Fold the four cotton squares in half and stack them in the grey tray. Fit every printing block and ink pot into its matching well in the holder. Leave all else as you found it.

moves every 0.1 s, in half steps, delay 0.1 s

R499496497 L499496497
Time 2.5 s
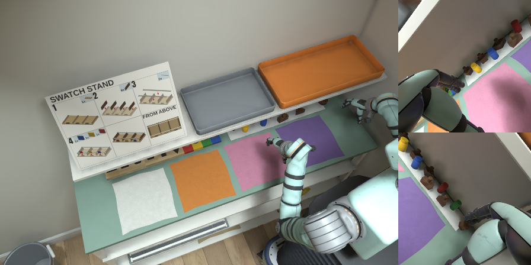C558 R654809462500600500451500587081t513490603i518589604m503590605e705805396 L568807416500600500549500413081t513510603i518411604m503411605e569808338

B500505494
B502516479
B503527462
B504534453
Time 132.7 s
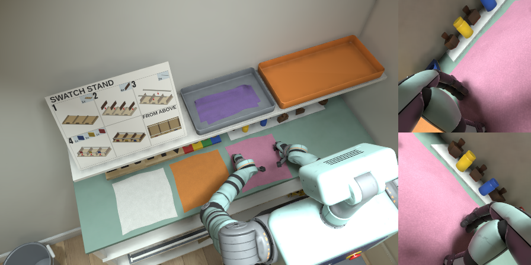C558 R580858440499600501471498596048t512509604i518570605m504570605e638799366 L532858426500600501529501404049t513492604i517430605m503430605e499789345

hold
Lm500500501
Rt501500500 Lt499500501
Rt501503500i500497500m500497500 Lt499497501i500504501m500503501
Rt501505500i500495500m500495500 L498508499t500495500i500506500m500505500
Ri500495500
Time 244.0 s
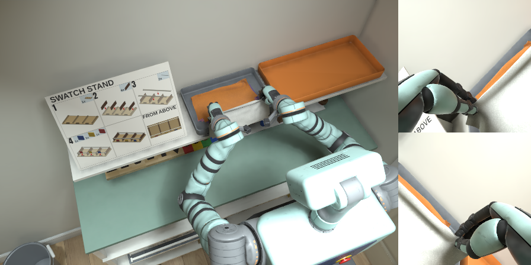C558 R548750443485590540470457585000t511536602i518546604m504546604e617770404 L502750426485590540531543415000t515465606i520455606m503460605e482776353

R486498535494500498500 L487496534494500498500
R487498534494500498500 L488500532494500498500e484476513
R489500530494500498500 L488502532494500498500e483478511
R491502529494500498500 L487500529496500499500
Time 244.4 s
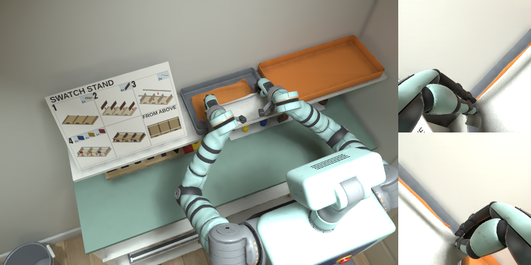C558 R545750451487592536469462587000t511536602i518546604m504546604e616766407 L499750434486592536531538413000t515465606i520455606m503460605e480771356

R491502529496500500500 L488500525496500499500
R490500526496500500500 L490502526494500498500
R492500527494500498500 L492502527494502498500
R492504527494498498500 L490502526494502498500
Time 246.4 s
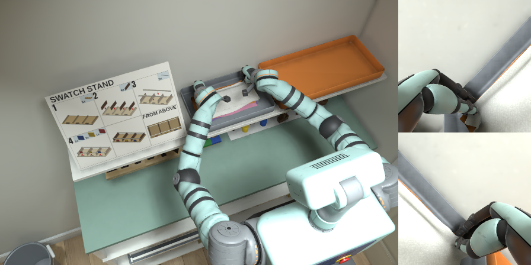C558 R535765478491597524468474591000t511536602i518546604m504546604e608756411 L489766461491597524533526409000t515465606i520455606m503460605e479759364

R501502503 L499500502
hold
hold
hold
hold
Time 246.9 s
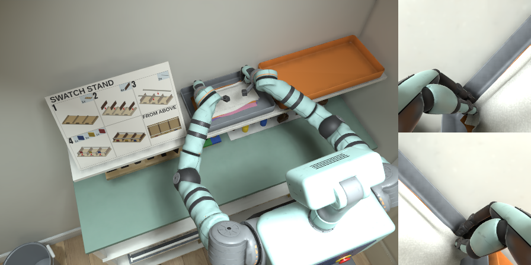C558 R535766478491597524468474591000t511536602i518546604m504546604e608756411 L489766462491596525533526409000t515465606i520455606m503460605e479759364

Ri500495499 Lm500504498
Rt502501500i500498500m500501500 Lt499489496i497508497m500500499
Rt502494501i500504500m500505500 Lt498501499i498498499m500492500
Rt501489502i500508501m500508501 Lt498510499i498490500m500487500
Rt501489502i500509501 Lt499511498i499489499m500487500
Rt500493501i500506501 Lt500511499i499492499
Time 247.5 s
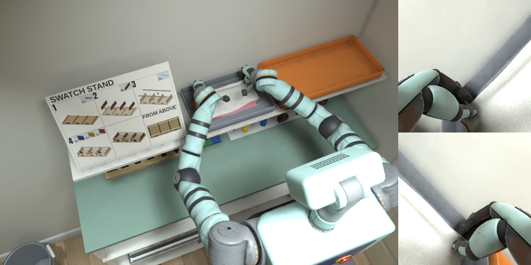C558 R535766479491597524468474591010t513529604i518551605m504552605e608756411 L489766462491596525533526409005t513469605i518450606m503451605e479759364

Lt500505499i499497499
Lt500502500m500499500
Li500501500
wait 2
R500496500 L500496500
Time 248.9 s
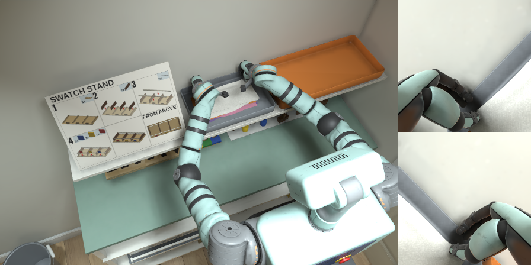C558 R534763482490596527468472590017t513524604i518555606m504554605e606752412 L488763466490596527532528410018t513476604i518446605m503445605e480755366

R505466487504500501500 L505466487504500501500
R507464475504500501500 L509466476504500501500
R512466462504500501500 L514466463504500500500
R519470450504500501500 L517470449504500501500e488516487
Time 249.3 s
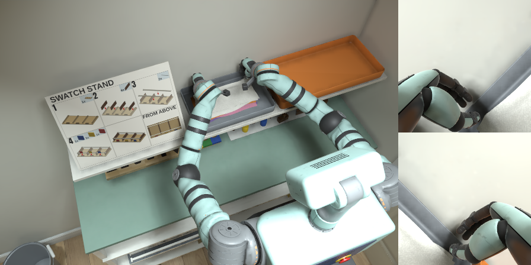C558 R535756479489595529468469589017t513524604i518555606m504554605e608751413 L489756462489595529532531411018t513476604i518446605m503445605e479755366

R524474438 L522474438504500501500
R525480430502500501500 L524480432
R525484428504500501500 L525484428502500501500
R527494425 L527492425
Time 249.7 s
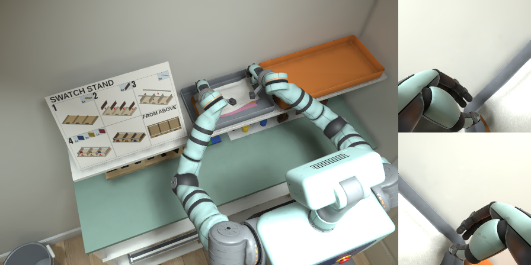C558 R540751465488594532468465588018t513524604i518555606m504554605e612757411 L494751449489594532532534412018t513476604i518446605m503445605e477761362

R528500423e515536482 L528500423502500501500
R528502421501500498500e512536481 L528504421
R526504420503500499500e505540476 L528504421499498502500
R526506420e499544470 L531506420499498502500
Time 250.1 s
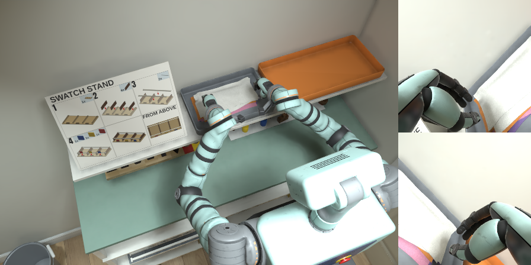C558 R546751449487593534468463588018t513524604i518555606m504554605e616765407 L500751432488593535531537412018t513476604i518446605m503445605e480771356

R528508421e493544467 L530508422e529540475
R526514426 L525514428e510530474
R520524437 L522524438e504528472
R513540454494502498500 L517540455494500498500
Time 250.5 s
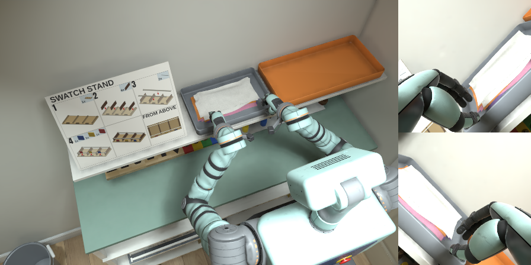C558 R552754432487593535468463587018t513524604i518555606m504554605e616775400 L505754416487593535531537413018t513476604i518446605m503445605e484780350

R510554469491502496500 L511554470491500496500
R509564478489500496500 L509562478488500498500
R507566481489500496500 L507568481488500498500
R507566481491500496500e539514483 L507568481489500496500
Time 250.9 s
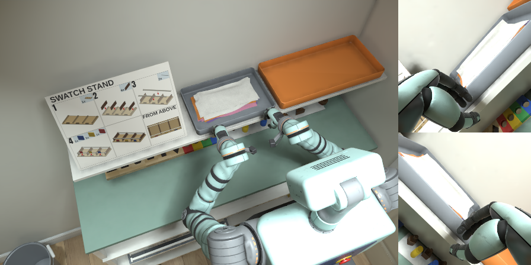C558 R554767426489595529468469590018t513524604i518555606m504554605e619783393 L508767409489595529532531411018t513476604i518446605m503445605e485786342

R505564481491500496500e542510486 L507562481491500496500
R504546484493500497500e527508487 L504546484493500497500
R504526491e516506491 L502528490
R502512494498498499500 L502512494
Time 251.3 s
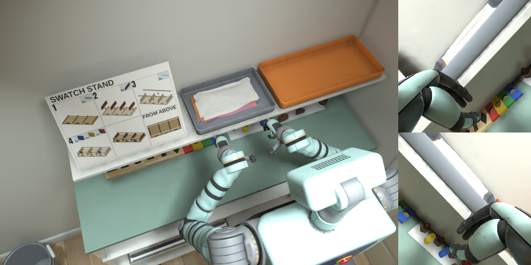C558 R555779423491597524468475591018t513524604i518555606m504554605e627786389 L509780406491597523533525409018t513476604i518446605m503445605e481790333

R501502498
hold
hold
hold
R501502498 L501502498e506508500
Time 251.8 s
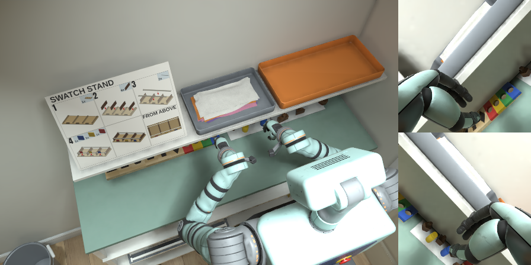C558 R555781423492597523467476591018t513524604i518555606m504554605e628786389 L509781406491597523533525409018t513476604i518446605m503445605e481790332

R501512498e497516501 L501512498e506518500
R501524498e496530500 L501524498e503530503
R501532498e493540502 L500532500e502540505
R501540498e495546502 L500540500498500499500e502546505
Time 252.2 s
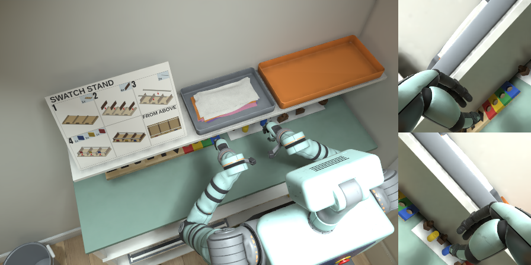C558 R555784422492597523467476591018t513524604i518555606m504554605e628789389 L509784406491597523533525409018t513476604i518446605m503445605e481794332

R500548500e499548502 L501548498e498548499
R501548498498500499500e502548501 L501548498e496548499
R501540496e497546503 L501540498e499546502
R501536498e495546502 L501536498e503546503
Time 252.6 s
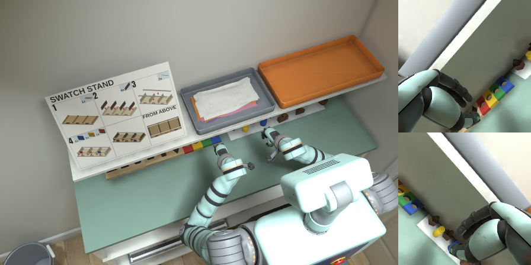C558 R555795423492597522467476591018t513524604i518555606m504554605e628800389 L509795406492597522533524409018t513476604i518446605m503445605e481804332

R500538500e497546503 L501538498e501546503
R501536498e494546504 L501536498e502546505
R501536498e494548504 L501536498e502546505
R501540498e495548502 L501538498e500546504
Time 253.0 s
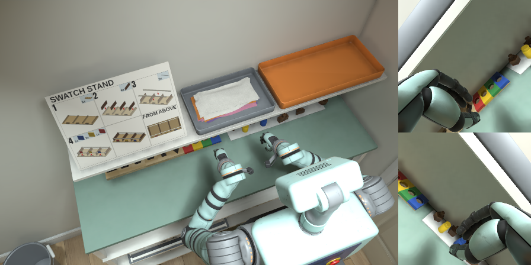C558 R555804423492597522467477591018t513524604i518555606m504554605e627810389 L509805406492597522533524409018t513476604i518446605m503445605e482815333

R501538498e493548502 L501536498e504546506
R501536498e492548503 L501538498e504546506
R499534497e490548503 L501536498e504548506
R499536497e490548503 L499536497e504548506
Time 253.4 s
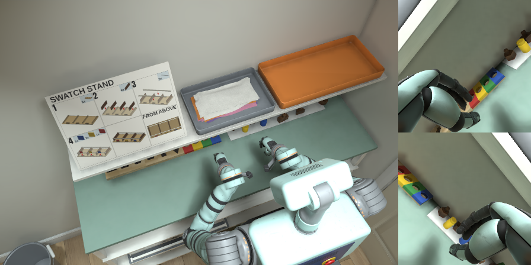C558 R555814423492597522467477591018t513524604i518555606m504554605e626821390 L509814406492597522533524409018t513476604i518446605m503445605e482825334

R501538498e492548503 L501538498e504548506
R501536498e492550503 L501536498e505548508
R501536498e490550503 L501536498e505548508
R501538498e490550503 L501538498e505548508
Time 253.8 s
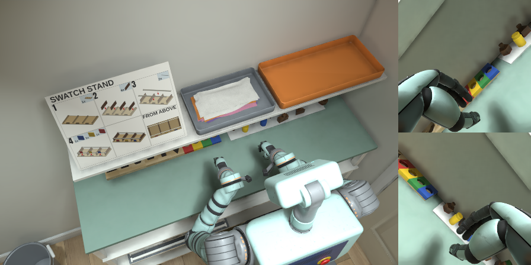C558 R555822423492597522467477591018t513524604i518555606m504554605e624833390 L509823406492597522533524409018t513476604i518446605m503445605e484836335

R501534498e487552501 L501534498e509550510
R501534498e485552501 L501534498e511550511
R501534498e485552501 L501534498e511550511
R501526496e477554500 L501526498e518552515
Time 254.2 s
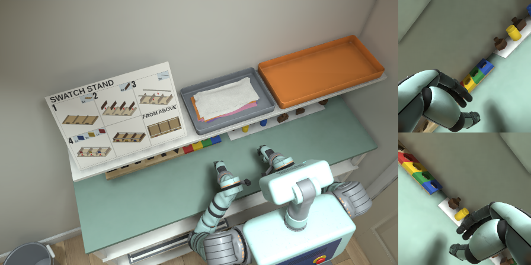C558 R555831423492597522467477591018t513524604i518555606m504554605e621844390 L509831406492597522533524409018t513476604i518446605m503445605e486847337

R501516496e467552498 L501516496e526548521
R501508498502500501500e477532498 L501508496e517528513
R499500497e496508500 L501500498502500501500e503506503
Re505494504 Le493496497
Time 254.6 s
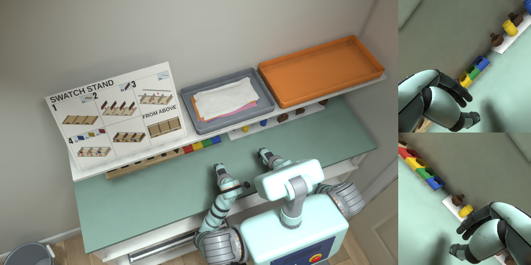C558 R555836423491597522467476591018t513524604i518555606m504554605e615855389 L509836406492597522533524409018t513476604i518446605m503445605e491857340

L501498496
R501500498
hold
B498501500
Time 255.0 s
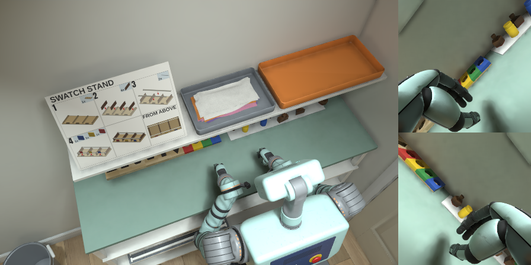C558 R555835422491597523467476591018t513524604i518555606m504554605e615854389 L509835406491597523533525409018t513476604i518446605m503445605e491857340

B491506500
B481513500
B470520499
B461526499
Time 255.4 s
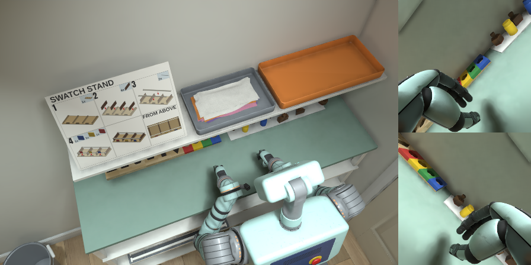C558 R555836419491597522467476591018t513524604i518555606m504554605e614855384 L508836402491597522533524409018t513476604i518446605m503445605e490857335

B455530500
B451532500
B450534499
B451534499
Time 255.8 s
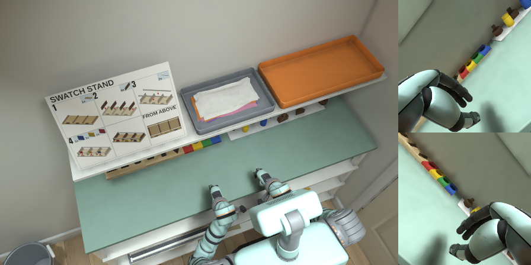C558 R549835395491597523467476591018t513524604i518555606m504554605e608855361 L502835378492597523533525409018t513476604i518446605m503445605e484857313

B454531499
B459527499
B466522500
B476516500
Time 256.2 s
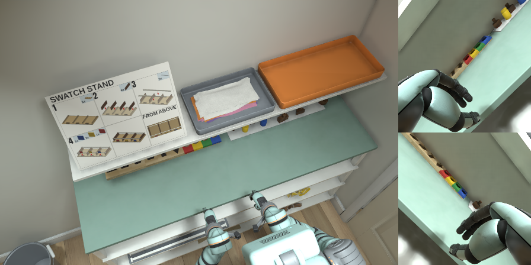C558 R542835371492597523467476591018t513524604i518555606m504554605e603854338 L496835354492597523532525409018t513476604i518446605m503445605e477857289

B487509500
hold
hold
hold
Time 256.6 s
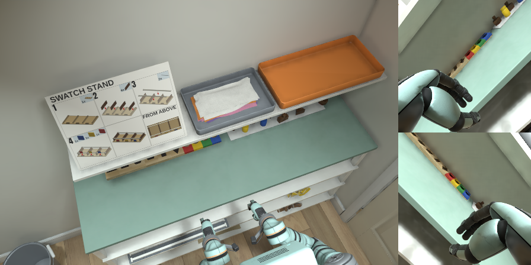C558 R540835363492597523467476591018t513524604i518555606m504554605e601854330 L494835346492597523532525409018t513476604i518446605m503445605e475857281

hold
hold
hold
hold
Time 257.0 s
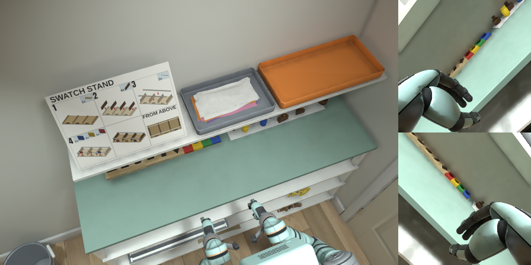C558 R541836363492597523467476591018t513524604i518555606m504554605e600854330 L494836347492597523532525409018t513476604i518446605m503445605e475857281

hold
B503500500
B512501500
B526502501
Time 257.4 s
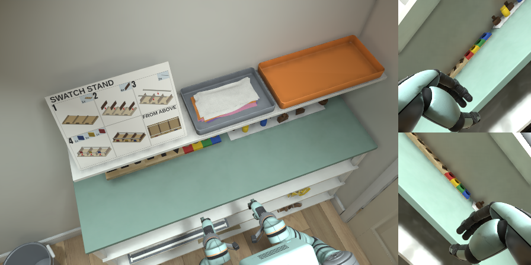C558 R541836364491597523467476591018t513524604i518555606m504554605e600854330 L494835347492597523532525409018t513476604i518446605m503445605e475857282

B539502501
B549502501
B555503501
B557503502
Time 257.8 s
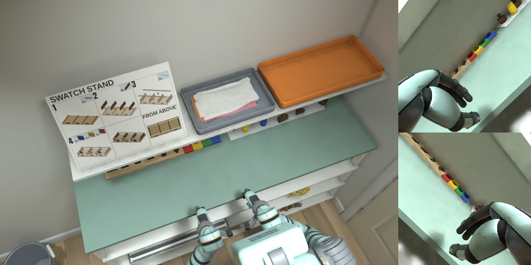C558 R534836378491597523467476591018t513524604i518555606m504554605e594854345 L488836362491597523533525409018t513476604i518446605m503445605e469857296

B555503502
B549503501
B540502501
L503494493 B528501501
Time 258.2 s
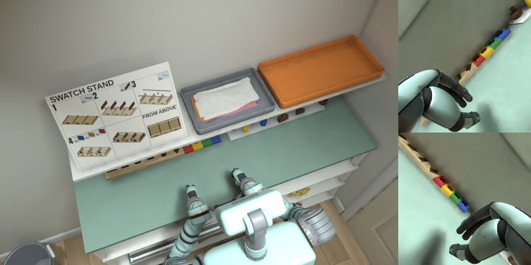C558 R524836401492597522467476591018t513524604i518555606m504554605e584855367 L478836384492597523533524409018t513476604i518446605m503445605e460857318

B514501500
hold
hold
hold
